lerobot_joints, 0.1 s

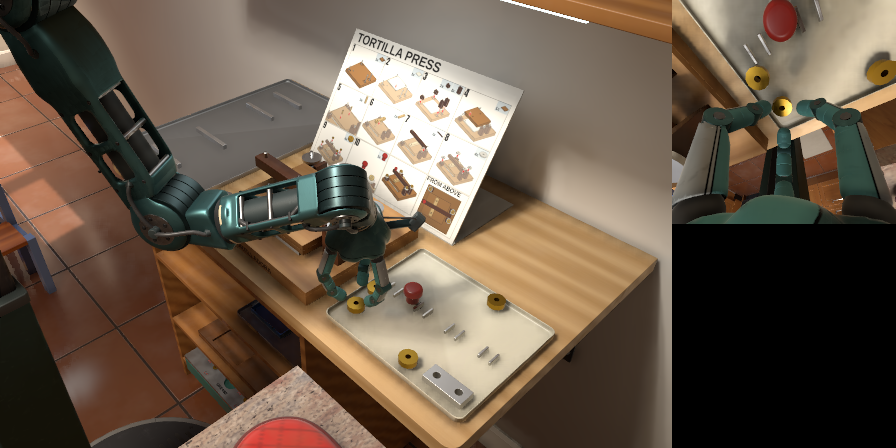R joints 61 18 96 43 -106 108, 351 -314 51, 0 0 -100, -90 -43 0, 36, tips 0 -26 153, 23 13 153, -23 13 153. Torso joints 749. Base. Camera -172 -780 723, 57 55 -61, 69 -72 -1
{"j1.pos": 61.4, "j2.pos": 18.0, "j3.pos": 96.0, "j4.pos": 42.6, "j5.pos": -105.7, "j6.pos": 107.8, "grip.pos": 24, "thumb_x.pos": 0.0, "thumb_y.pos": -26.1, "thumb_z.pos": 152.5, "index_x.pos": 22.5, "index_y.pos": 13.0, "index_z.pos": 152.7, "middle_x.pos": -22.8, "middle_y.pos": 13.2, "middle_z.pos": 152.6, "t1.pos": 749.1, "forward.pos": 0.0, "left.pos": 0.0, "turn_left.pos": 0.0}

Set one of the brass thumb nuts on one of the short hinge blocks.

{"j1.pos": 61.3, "j2.pos": 17.7, "j3.pos": 95.5, "j4.pos": 42.4, "j5.pos": -105.1, "j6.pos": 107.3, "grip.pos": 24, "thumb_x.pos": 0.0, "thumb_y.pos": -26.0, "thumb_z.pos": 152.6, "index_x.pos": 22.6, "index_y.pos": 13.6, "index_z.pos": 152.9, "middle_x.pos": -22.3, "middle_y.pos": 13.1, "middle_z.pos": 153.0, "t1.pos": 749.1, "forward.pos": 0.0, "left.pos": 0.0, "turn_left.pos": 0.0}
